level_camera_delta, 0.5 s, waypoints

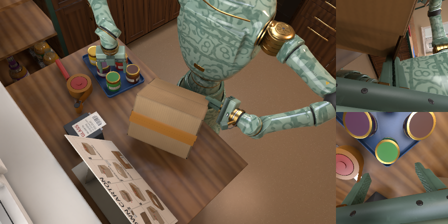R -153 896 732, 0 100 0, 100 0 9, 88. L 245 877 587, -70 23 67, 19 -85 50, 2. Base. Camera 1054, 8 86 51, 100 -9 0

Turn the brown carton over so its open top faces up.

R484525524500509500500 L475435435594501463498 B500500500
